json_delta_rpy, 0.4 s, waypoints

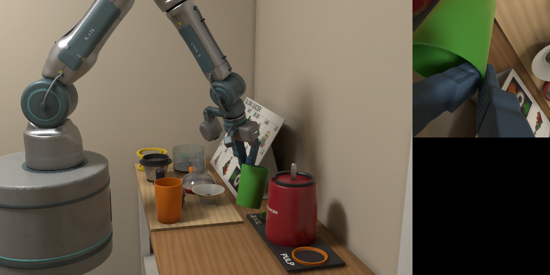R 528 -195 163, 33 11 -94, -35 94 -2, 2. Camera -261 -1336 610, 48 84 -25, 87 -50 0

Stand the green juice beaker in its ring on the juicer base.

{"arm": {"position": {"x": 51.9, "y": -10.6, "z": -11.4}, "rotation": {"roll": 4.9, "pitch": -13.7, "yaw": -5.2}, "grip": 0.00}}
